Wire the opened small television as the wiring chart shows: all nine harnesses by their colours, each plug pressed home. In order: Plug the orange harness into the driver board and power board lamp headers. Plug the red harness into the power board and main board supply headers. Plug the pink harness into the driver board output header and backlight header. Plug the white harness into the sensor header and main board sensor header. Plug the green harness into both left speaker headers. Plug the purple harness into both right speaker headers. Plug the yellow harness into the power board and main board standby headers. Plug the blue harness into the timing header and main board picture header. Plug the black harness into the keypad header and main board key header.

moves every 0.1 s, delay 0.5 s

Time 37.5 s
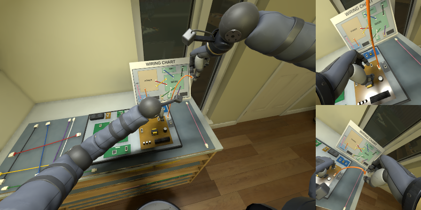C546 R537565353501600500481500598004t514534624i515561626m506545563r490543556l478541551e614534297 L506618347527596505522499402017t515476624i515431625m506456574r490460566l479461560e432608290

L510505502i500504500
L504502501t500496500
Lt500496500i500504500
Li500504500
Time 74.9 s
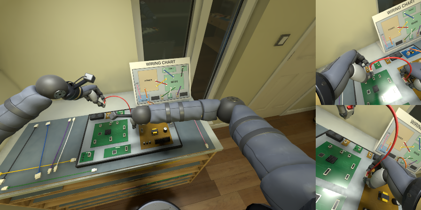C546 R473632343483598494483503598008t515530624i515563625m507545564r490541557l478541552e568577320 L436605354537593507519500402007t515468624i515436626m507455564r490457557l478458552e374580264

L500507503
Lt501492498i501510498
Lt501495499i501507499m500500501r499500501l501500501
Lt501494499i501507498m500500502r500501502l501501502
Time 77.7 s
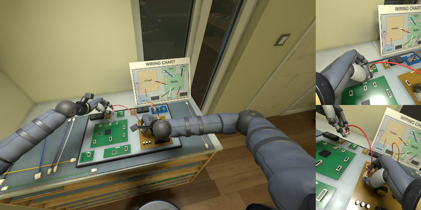C546 R480639342467594505483489598008t516531624i516563625m507545563r490543556l478542551e580586314 L436626364558580512520500402008t515468625i515436626m507456566r490458558l478459553e377589261

R502504501497501499500t502531487i505469486e499496502
R502505501493504498500t502531486i506469485m499500500
R501506501496503499500t502531486i505468485m500501499l500501499
R501506500501499500500r500501499
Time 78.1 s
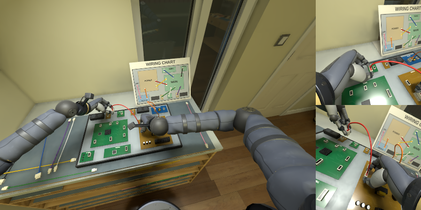C546 R479639342469595503480491598008t516531624i516563625m507545563r490543556l478542551e580585314 L436626364558580512520500402008t515468625i515436626m507456566r490458558l478459553e377589261

hold
hold
hold
hold
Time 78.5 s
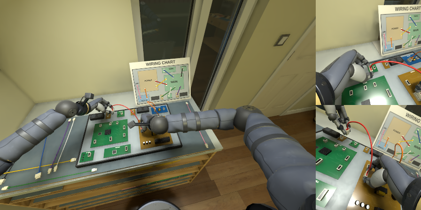C546 R480640342470596499482496598006t516532624i516562625m506545563r490543557l478541552e579584315 L436626364558580512520500402008t515468625i515436626m507456566r490458558l478459553e377589262

R500506500499500499500t502533485i505466483
R500508501t503534484i506465482
R501508500502500500500
R501508499505501500500
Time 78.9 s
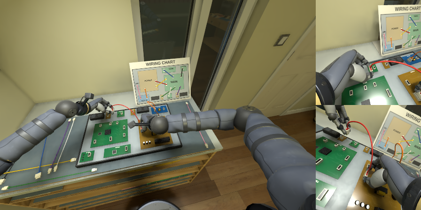C546 R480640342470595500481494598006t517532624i517563625m506545563r490543556l478542551e580584315 L436626364558580512520500402008t515468625i515436626m507456566r490458558l478459553e377589262

R502509501501501499500
R502509502495500499500
R501509501498500499500
R501510500504501500500 L500501502
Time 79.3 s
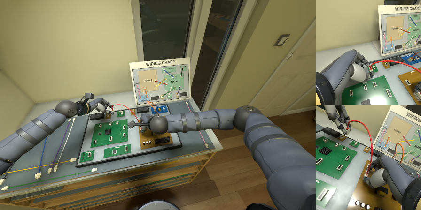C546 R479640343470595500481494598006t517532624i516562625m506545563r490543556l478542551e579585315 L436626364558580512520500402008t515468625i515436626m507456566r490458558l478459553e377589262

R501510500502501500500
R502510501498500499500
R501509502497500499500
hold
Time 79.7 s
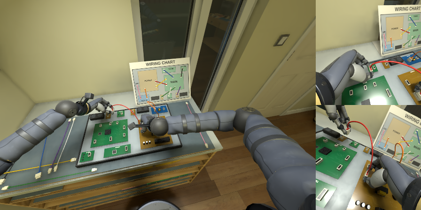C546 R480640343469595501481493598006t517532624i515562625m506545563r490543556l478542551e580585315 L436626364558580512520500402008t515468625i515436626m507456566r490458558l478459553e377589262

hold
R501504500t502527489i505472488e498497502 L501501500499500500500
R500501500t500509497i501490497e498496503 L503502499497500501500
R500500500t500499500i499500500e498499501 L506503496495500504500
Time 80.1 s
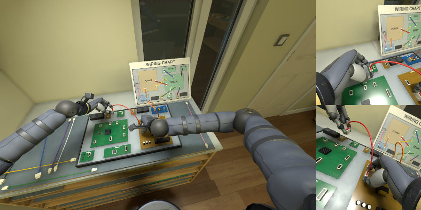C546 R480641342469595503481491598006t517533624i515562625m506545563r490543556l478542551e580586314 L436626364558580512520500402008t515468625i515436626m507456566r490458558l478459553e377589262

R500500500500500499500t500498500i499502500 L509505492492499506500
R503496500t500498500i500503500 L514506487491499506500
R507492500t500497500i500504500 L518507483491500506500
R513487502499500501500t499493500i500506500m500498504r500498503l500498503 L521509478493500505500
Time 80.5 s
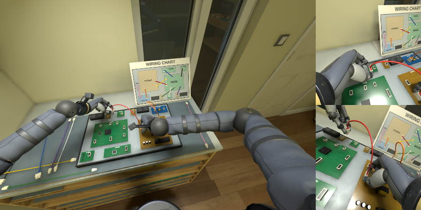C546 R480641342469595502481492598007t517532624i516563625m506545563r490543556l478542551e580585315 L436626363558581511520499402008t515468625i515436626m507456566r490458558l478459553e377589262

R520485503i500504500m500499504r500499503l500499503 L523512475496500503500
R526487502497500502500m500498507r500498506l501498505 L521513476498500502500
R529491502496499504500m500499507r500499504l501499503e532487490 L517512481
R529496502495499504500m500500503l500500502 L512509488499500500500
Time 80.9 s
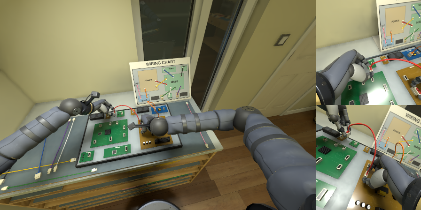C546 R481640342470595502481492598011t517529624i515566625m506545563r490543556l478542551e581584315 L441629359551586502522490403008t515468625i515436626m507456566r490458558l478459553e379589265

R526499502495500503500t499500501m500500502r500500502l500500502 L506506494
R519500502497500503500m500500502r500500502 L502503498
R511501501498500502500r500500502l500500502
R505501500m500501502r500500502
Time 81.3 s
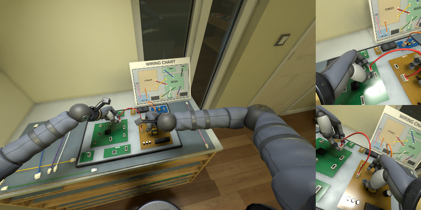C546 R490634343468595499481495598019t516523624i515571626m506543569r490541561l478540555e592579312 L449634349548588498523486404008t515468625i515436626m507456566r490458558l478459553e380592263

Lt499493498m499500501r500500501l500500501
Rr500499501
Rr500499501l501499501
hold
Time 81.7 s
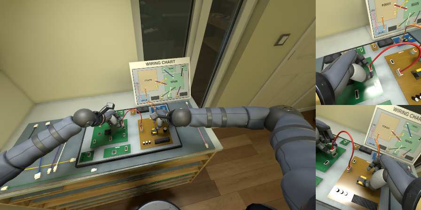C546 R499633343463593494481499598019t515523625i515571626m506543573r490541564l478540558e601577307 L452636346548588497523485404008t515468625i515436626m507456566r490458558l478459553e380593263

hold
L500505500499500505500t502493498
L501509501497500509500i501508498
L502507501497500507500
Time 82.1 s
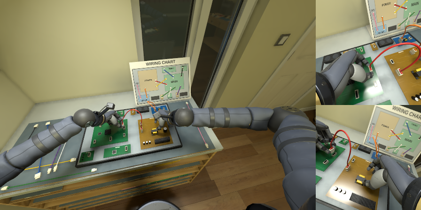C546 R500634343463593493481500598019t515523625i515571626m506543574r490540566l478540559e601577307 L452636346548588497523485404007t513468624i515435626m506456566r490458559l478459554e380593263

L501504501
L501502502500499501500
L502502502t500491498m500500499
L502502503502498499500t500489497i501508498r500500499l501500499
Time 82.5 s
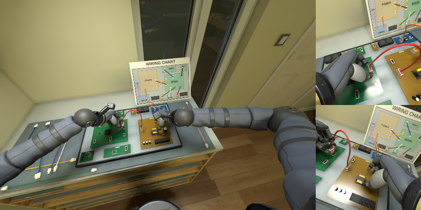C546 R500634343463593493481500598019t515523625i515571626m506543574r490540566l479539559e602577307 L452638346542591495524484404007t514468624i515435626m506456567r490458559l478459554e382594265

L502502502504498497500t500488497i501510498m500500498r500499498l500499498
L500502500507500496500t501487496i502511497
L498502499509502495500t501486496i502512497m500499498r500499498e491499485
L497503498509502494500t501485496i502513496l500500499
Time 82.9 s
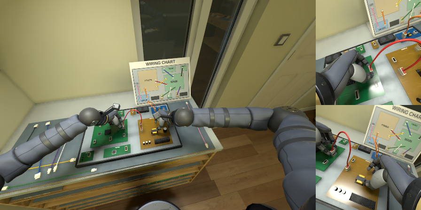C546 R500634344463593493481500598019t515523625i515571626m506543574r490540566l479539559e601577307 L452639347539592495525484404008t515469624i515436626m506456566r490458559l478459554e383594267

L496503497508501493500
L496503497507500496500m500500499
L497502497505499500500
L499502497500500506500
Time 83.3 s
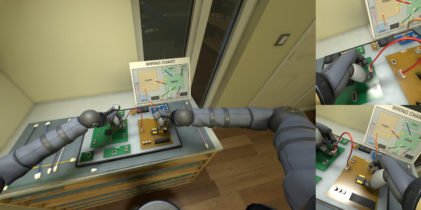C546 R500634343463593493481500598019t515523625i515571626m506543574r490540566l479539559e601577307 L452639348543590502525490404007t514469624i515437626m506456564r490457557l478459552e381595263

L501502499496502511500
L503502501493502514500
L504502502492500514500
L503502502495499510500
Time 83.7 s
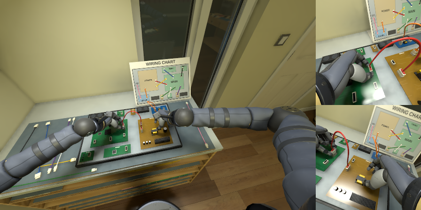C546 R500634343463593493481500598019t515523625i515571626m506543574r490540566l479539559e601577307 L451639347549586511523499403007t515468624i515437626m506455563r490457556l478459551e379595257

hold
L499503500499500501500
L499503500
hold
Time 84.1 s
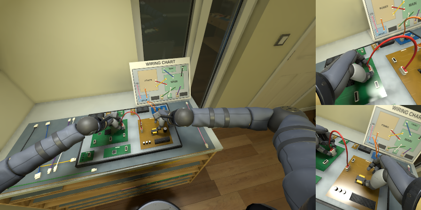C546 R500634343463593493481500598019t515523625i515571626m506543574r490540566l479539559e601577307 L452639347533594504522497403007t515467624i515436626m506455563r490457556l478459551e382595264

Lt501483494i503518494
L499504499502498501500t502473489i505528489m500500501l501500501
L499504498505497501500t503467485i506533485l501500500
L500505497507501502500i506533485
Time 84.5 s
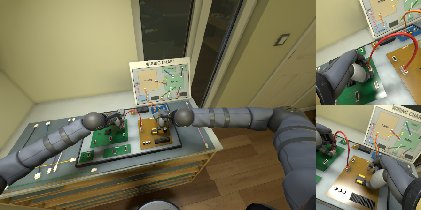C546 R500634344463593493481500598019t515523625i515571626m506543574r490540566l479539559e601577307 L452639347530595503523496403007t515467624i515436626m506455563r490457556l478459551e384595266

L500506498508504502500t504467485
L500507499503502501500m500500499
R500500501 L499507500498499500500
hold
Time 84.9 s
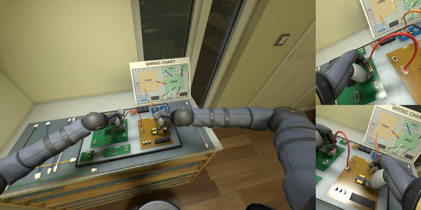C546 R500634343463593493481500598019t515523625i515571626m506543574r490540566l479539559e601577307 L452639347529595507525500403006t515467624i515436626m506455563r490457556l478459551e383596265

hold
hold
L499507500500499500500t504466483i506535483
Lt504465482i506537481
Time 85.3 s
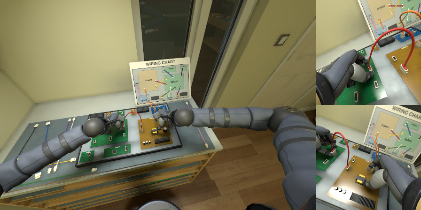C546 R500633344463593493481499598019t515523625i515571626m506543574r490540566l479539559e601577308 L452640347528595512522506403006t515466624i516436626m506455563r490457556l479459551e383597264

L499508501497500499500
L499508502494500499500
L499509501498500500500
L499509499503500501500
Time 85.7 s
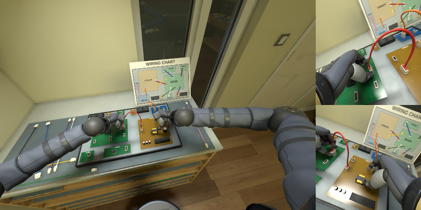C546 R500633344463593493481499598019t515523625i515571626m506543574r490540566l479539559e601577307 L452640347528595512523505403006t515466624i516436626m506455562r490457556l479459551e383597264

L499509499499500501500
L500509501494500500500
L500510501496500500500
L499510500500500500500
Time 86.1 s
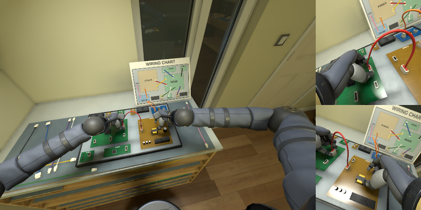C546 R500633344463593493481499598019t515523625i515571626m506543574r490540566l479539559e601577308 L452640347529595509523502403006t515467624i516437626m506455562r490457556l479459551e383597264

hold
L499507499
hold
hold
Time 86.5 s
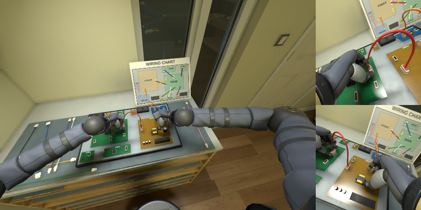C546 R500633344463593493481499598019t515523625i515571626m506543574r490540566l479539559e601577308 L452640347529595508523501403006t515467624i516437626m506455562r490457556l479459551e383597265

R501497503501498499500t500503499i500498499 L499504500t502481493i502520493
R504492506502497498500t500507499i500494499m500500499r500500499l500500499 L500501500t500499500i500501500
R508485510505494497500t500504500i500497500m500500501r500501500l501500500 L500501500t500501500i500499500
R511478513507491495500i500497500m500500501l500500501 L499501499t500502500i501498500
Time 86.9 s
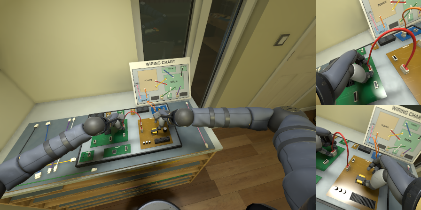C546 R500633344463593493481499598019t515523625i515571626m506543574r490540566l479539559e601577307 L452641347529595510523503403006t515467624i516437626m506455562r490457556l479459551e383597264

R514472516509490493500t500502500i500498500m499500500l500500501e510475499 L498499499t500503500i500497500
R516469518511488493500t500501500i500499500e512471497 L497496499t500508500i500493500m500501503r500501502l500501501
R518468519511487493500t500504499i500498500l500500499 L495490499501500500500m500501506r500502504l501503503
R519468519511488493500t500499500i499500500r500499500l500500499 L493483497i499498499m500500506r500501503l500502505e491488498
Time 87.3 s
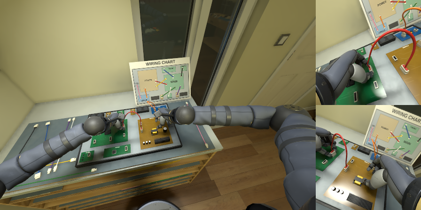C546 R502630346466594495476496597012t515528624i515567625m506543574r490540566l479539559e603573307 L452641347528595509523502403009t515469624i516435626m506455562r490457556l479459551e383597264

R520470520511488493500m501500501 L495473495500500498500m500500506r500501506
R521474521511487492500 L500464494500500496500m500500506l500500502
R524481523511487492500l500500501 L509457494501501495500m500500502r500501505l501500502
R529487526511488493500 L516454493501501494500t500497500i500503500m500500503l501500503
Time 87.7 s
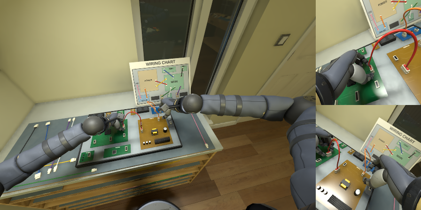C546 R509617354476597505459485590010t515529624i515566625m506543574r490541566l479539560e608562305 L451639346528595509523502403018t515475624i516428626m506456565r490458558l479460553e382596263

R532493528511488493500 L520452493501501493500t501498500
R534497528511487493500 L523452493501501493500t501493499i501507499m500500499r500500498l500499500e503488516
R533499528511487492500 L527458493500501493500t500501500i500501500m500500501r499500500l500500501
R531501526512487492500e504494495 L531466492500501494500t500497500i500503500m499500500r499500500l500500501
